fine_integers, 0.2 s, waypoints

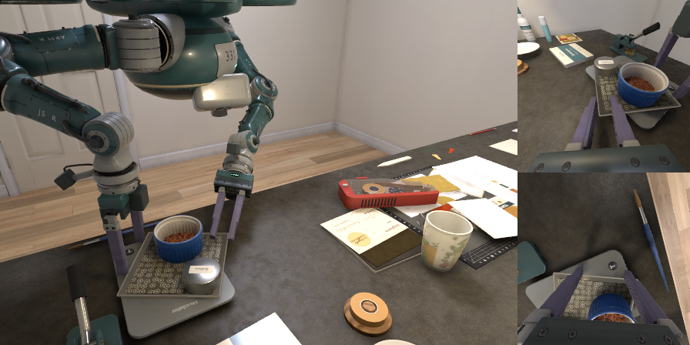R 80 -393 35, -2 -1 -100, -28 96 0, 78. L 223 -299 37, 9 -87 -49, -98 -18 13, 24. Camera 438 -775 433, -25 86 -45, 96 28 0
8027,-39305,3506,4361,-30876,111,7773,22263,-29889,3662,17592,-13564,8972,2427

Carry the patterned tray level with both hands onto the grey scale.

8190,-39243,3265,4486,-31097,34,7776,21850,-30124,3653,17343,-13530,8827,2192
